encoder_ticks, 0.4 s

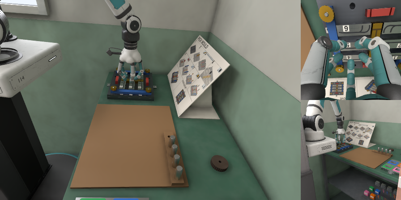R joints -33 29 114 1 37 -7, 461 268 93, 0 1 -100, 77 64 0, 38, tips 0 -27 146, 26 -8 146, 16 21 147, -16 22 146, -25 -8 146. Torso joints 707. Base. Camera 601 -517 502, -3 83 -56, 99 9 8
1668,2377,3345,2058,2469,1965,38,0,-27,146,26,-8,146,16,21,147,-16,22,146,-25,-8,146,707,0,0,2048

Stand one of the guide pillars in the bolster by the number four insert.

1816,2385,3332,2047,2474,1765,38,0,-26,147,26,-8,146,16,21,147,-16,22,146,-26,-8,146,707,0,0,2048
